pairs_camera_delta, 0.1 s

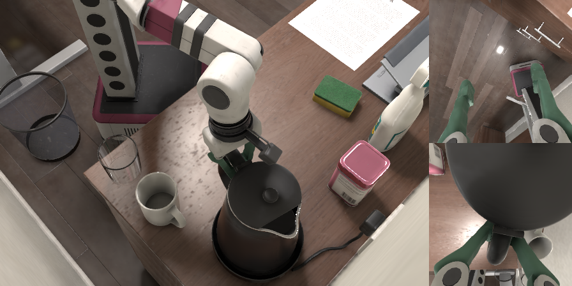R 41 49 819, 12 63 76, -86 45 -23, 1. L 330 -757 1247, 0 48 88, -2 88 -48, 100. Camera 905, 0 -48 -88

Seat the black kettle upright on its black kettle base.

R: position x=+0 y=-4 z=-4 rotation rx=-1.4 ry=+0.7 rz=-0.3 grip=-1 | L: position x=-1 y=-2 z=+1 rotation rx=-0.2 ry=+0.1 rz=+0.0
